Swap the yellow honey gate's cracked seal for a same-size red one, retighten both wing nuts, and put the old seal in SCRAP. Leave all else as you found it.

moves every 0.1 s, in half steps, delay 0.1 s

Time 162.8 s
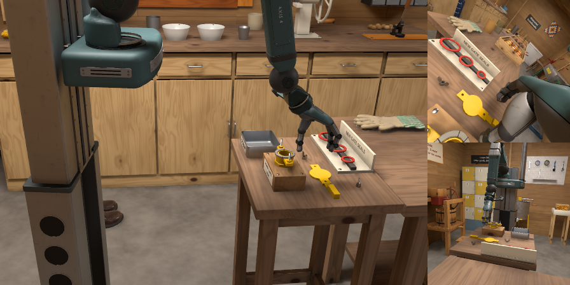C526 R573640541501600500599499515073t515503625i521591625m504591625e521503530

R425484510
R439496509500496500500
R458506507500496500500
R475510505
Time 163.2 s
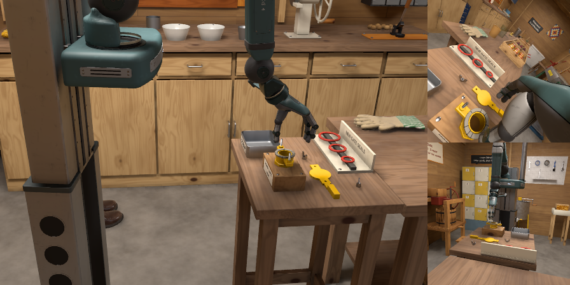C526 R558636543501600500598499518073t515503625i521591625m504591625e517496532

R488508502
hold
hold
R503502501
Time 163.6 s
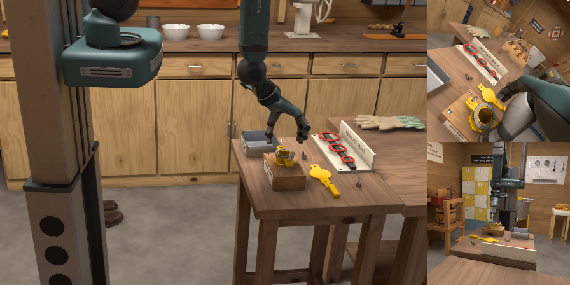C526 R554637544500600500598500519073t515503625i521591625m504591625e517497533

R505512502
R508526502
R508538502
R504544503
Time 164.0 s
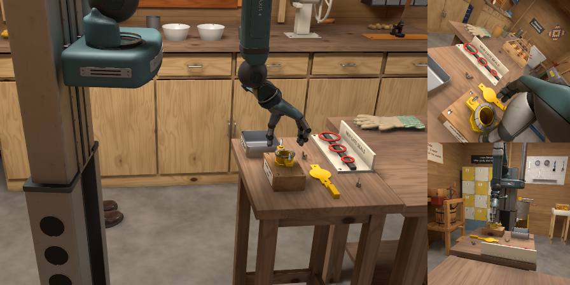C526 R555640544500600500598500519073t515503625i521591625m504591625e519500533

R501534502
R500522500
hold
R499502498
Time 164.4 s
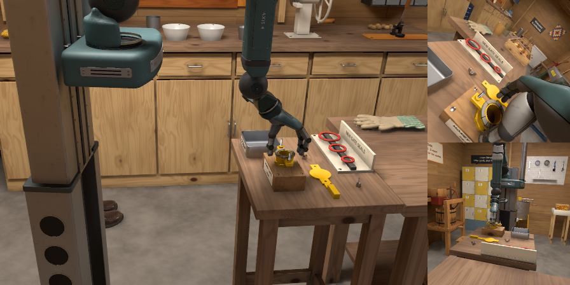C526 R556647545500600500598500519073t515503625i521591625m504591625e522507534

hold
hold
R500500500t500504500i500494500m500494500
Rt500510500i500488500m500488500
hold
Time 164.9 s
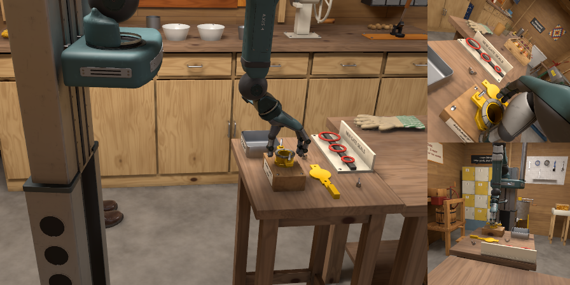C526 R556648544500600500598500519068t515505625i521587625m504588625e522507534

Rt500507500i500495500m500495500
Rt500502500i500499500m500498500
Rt500500499i500498500
Rt500504500i500495500m500498500
Rt501509499i500493499m500497499
hold
R500494500t501511499i500492499m500495499
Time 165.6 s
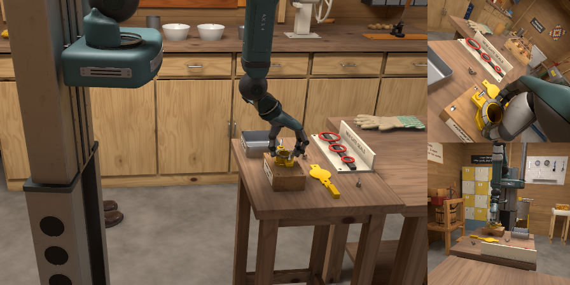C526 R556648544500600500598500519052t515512624i521579625m505579625e522507534

R500488500i500491499
R500480500
R498474501t500511499i499492499m500495500
R497466504500498500500t500506499m500496500
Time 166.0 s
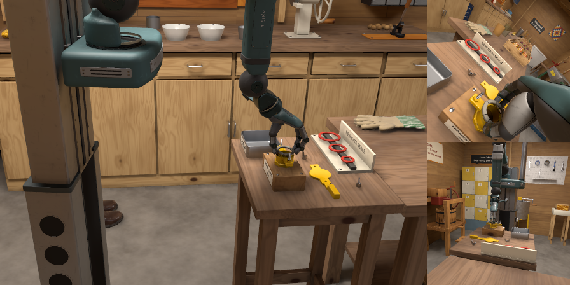C526 R556645545500600500598500519043t516517624i521575625m505575624e521505534

R495458512500496500500t500503500i500496500
R490458535500490500500t500501500m500497500
R483464560500484500500i500498500m500498500
R476484580501480502500t500501500i500499500m500499500
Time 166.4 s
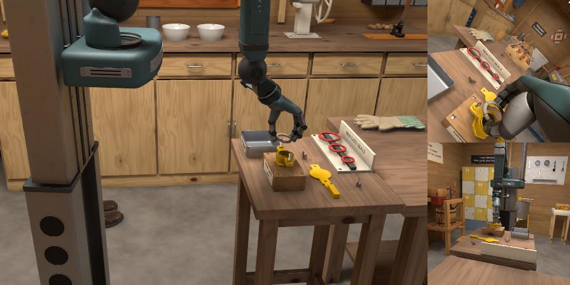C526 R554637550501600500597500525039t515518624i521572625m505572625e517497535

R471506592501476502500t500501500
R471524596500476500500t499500500
R471534596500476500500m499500500
R470542595500476500500t500501500
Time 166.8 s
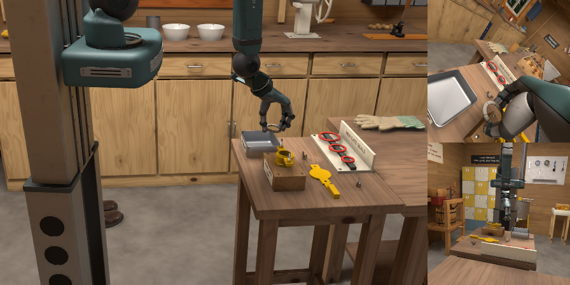C526 R548639568500600500591500541041t515516624i521573625m504572625e513498547

R472544589500478500500i500500501
R476542575502482499500t500501500
R479538560502486499500i500499500m501500500
R485530543501492502500
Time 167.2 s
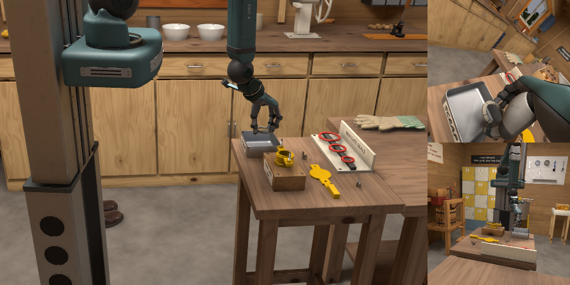C526 R543648585500600499584500554043t515516624i521574626m504573625e512507560

R491524528501494502500
hold
R497504504
hold
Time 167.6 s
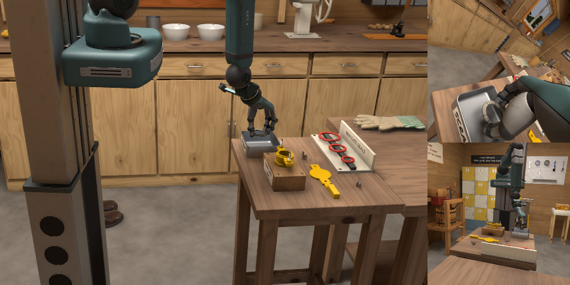C526 R542652590500600500582500557043t515515624i521573626m505573625e511512564

Rt501501500
R500502500
R500508500
R500516500
R499526498
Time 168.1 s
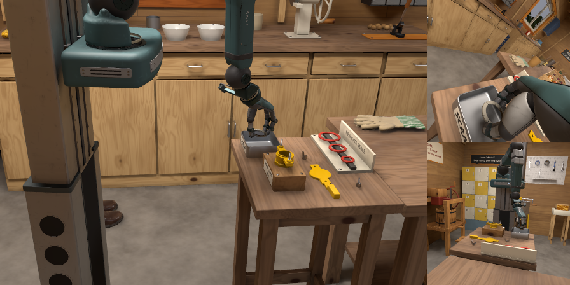C526 R542653590500600500582500557043t515515625i521573626m505573625e511513565

R499530498
R499526498
R499518498
R500508500
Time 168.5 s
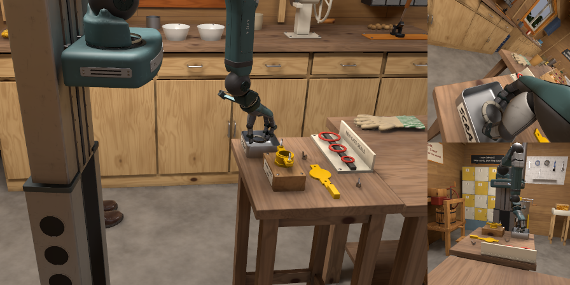C526 R541659590500600500582501557043t515515625i521573626m505573625e512518566

hold
hold
Rt500501500i500499500
Ri500499500
Rt500499500i500501500m500501500
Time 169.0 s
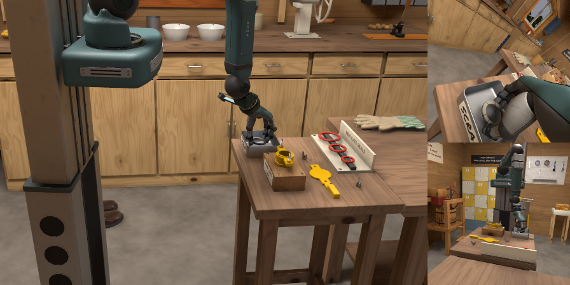C526 R541660590500600500582500557043t515515625i521573626m505573625e513519566

Rt500497500i500503500m500504500
Rt500495500i500506500m500506500
Rt500493500i500509500m500509500
Rt500497500
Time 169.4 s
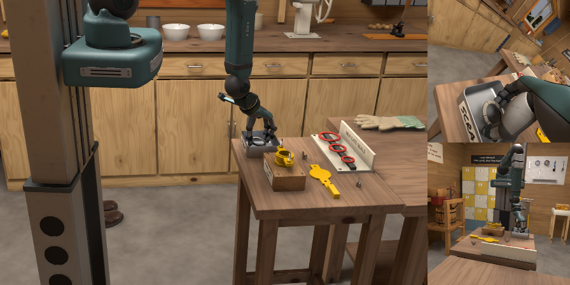C526 R541660590500600500582500557050t515512625i521577626m505577625e513519566

Rt500500499
R500498500t500501500
R500484500t500501500
R500468500
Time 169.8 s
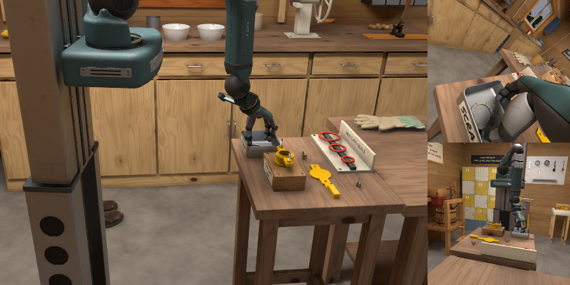C526 R542659590500600500582500557059t515510624i521584626m504584625e513519566

R500450500
R499442498500500500500
R500460500
R500486500
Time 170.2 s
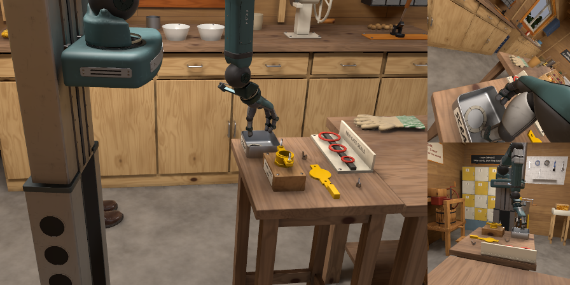C526 R541650590500600500582500557059t515510624i521584626m504584625e510510564

hold
hold
hold
Rt500498500i499503500m500495499
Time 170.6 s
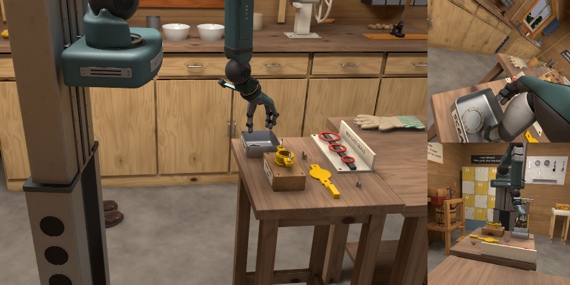C526 R541648590500600500582500557059t515510624i521584626m504584625e510508564

Rt500491501i498510501m500479489
Rt500483500i496517499m501467472
Rt500482498i495517497m501468458
Rt500487498m503484465
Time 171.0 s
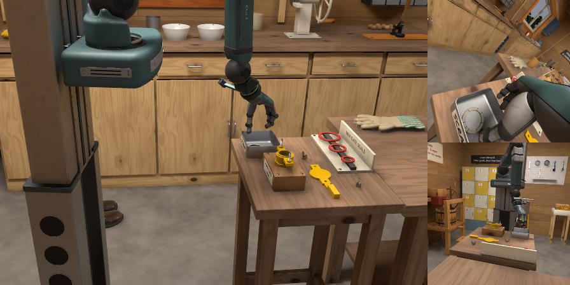C526 R541648590500600500582500557062t515500625i519595626m503561612e510508564

Ri498505499m501496482
Rm500499491
Rm500499496
hold
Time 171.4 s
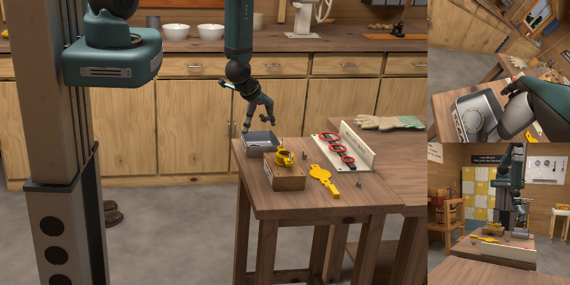C526 R541648590500600500582500557072t515488623i515606624m506545577e510508564

R503498498t500511502i500495502
R515494498t500517502i500489502
R529490498499500498500t500515501i500487501
R546492497498500497500t500509500i500488500
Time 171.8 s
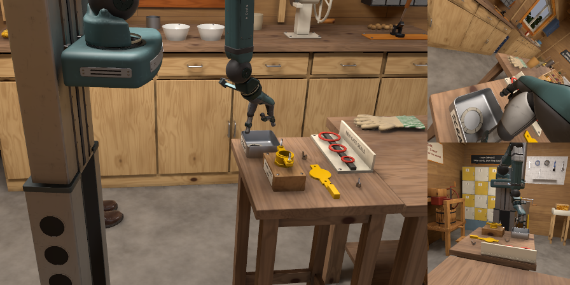C526 R543648590500600499582500557059t515497625i515600625m506544575e510508563

R563494497496502497500t500500499i500498500
R580498496495502496500t500507500i500493501m500500498
R593500494494500494500t500503500i500498500m500500499
R599502493493498495500t500506500i500494500m500500499
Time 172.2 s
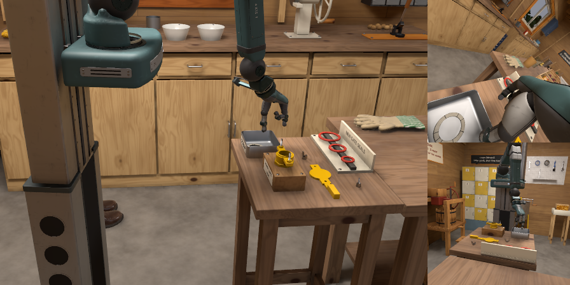C526 R556647590502600497583500556046t515506624i515590626m506544574e513509560

R600504494493498495500t500508500i500493500m500500497
R597506494494498494500t500497500i500501500m500500501
R597508494494498494500
R597510494494498494500i500504499
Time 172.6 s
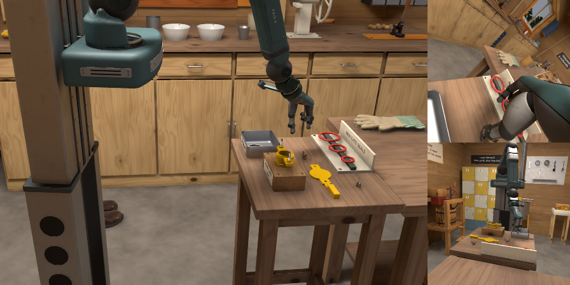C526 R577648588506599491582500557036t515512625i515583626m506544572e518516556

R593510494493496495500
R578510495494496494500
R562512495495498496500
R544512496
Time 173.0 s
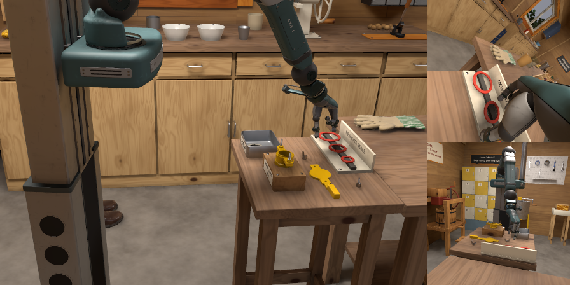C526 R596650587509599487581500559044t515506625i515587625m506544574e522527553

R527510499499498498500
R513506499
R503504498
hold
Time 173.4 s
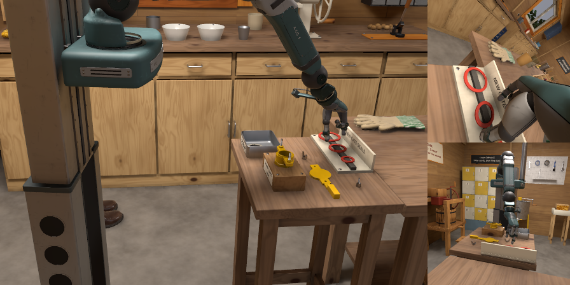C526 R603652587510598485580501560044t515506625i515587625m506544574e523533552

hold
R504514500500500500500
R508528502
R510542501
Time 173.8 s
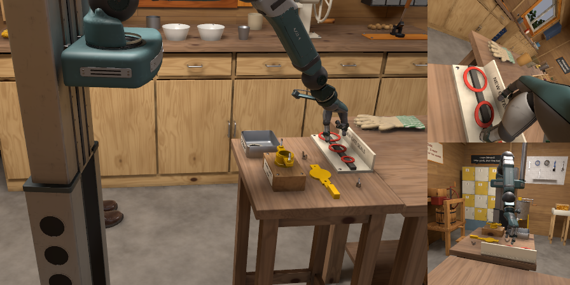C526 R603653587511598485580500560044t515506625i515587625m506544574e523535552

R513544502
R509534500
R504518500
R502508499
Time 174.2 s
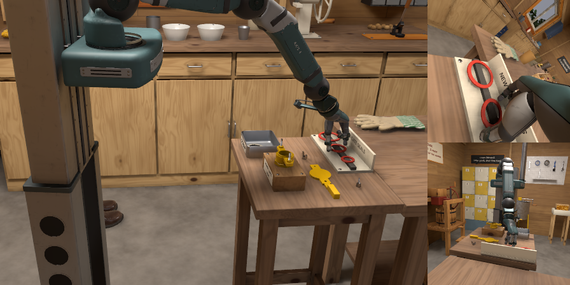C526 R606662587510598485580501559044t515506625i515587625m506544574e523545551

hold
R500500500
hold
Rt500505500i500494500
hold
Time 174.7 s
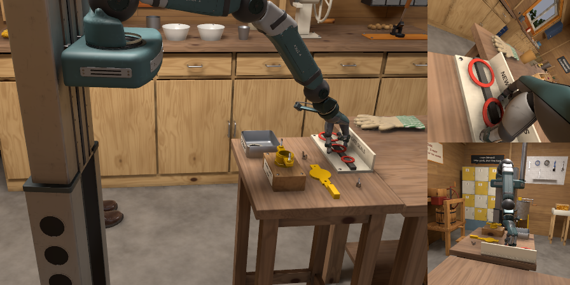C526 R606663587511598485580501559044t515506625i515587625m506544574e523546551

Ri500496500
Rt500500499i500498500
R500498500t500501500i500497500m500500498
R500492500m500500497
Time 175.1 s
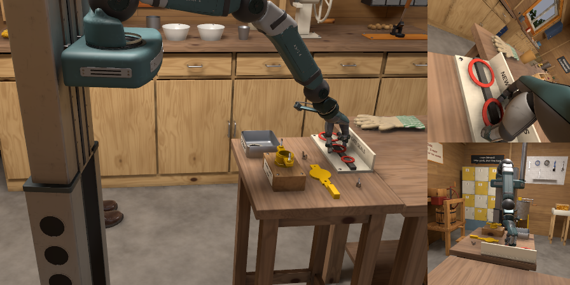C526 R606663587511598485580501559037t515510624i515582625m506544574e523546551

R500484500t500503500i500497500
R494472497m500500498
R486462492
R471456477500502500500t500502500i500497500
